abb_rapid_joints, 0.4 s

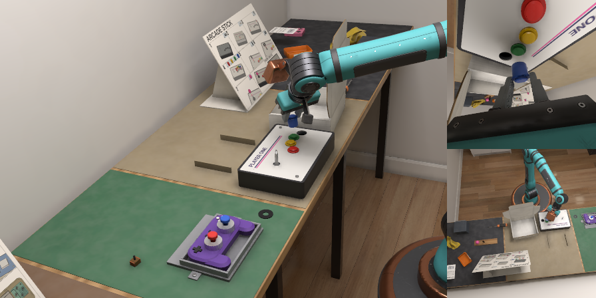R joints -38 -12 114 -37 70 74, 536 216 980, 49 -34 -81, 45 89 -10, 31. Base. Camera -313 1335 1680, 62 -61 -49, -73 -68 -8
MoveAbsJ [-38.5,-12.0,114.0,-37.0,70.4,73.8], vmax, fine, tool0;
g_MoveTo 31.1;
Set_base [0.0,0.0,0.0];

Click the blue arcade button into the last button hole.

MoveAbsJ [-38.5,-13.7,119.5,-45.7,70.0,91.9], vmax, fine, tool0;
g_MoveTo 27.4;
Set_base [0.0,0.1,0.0];
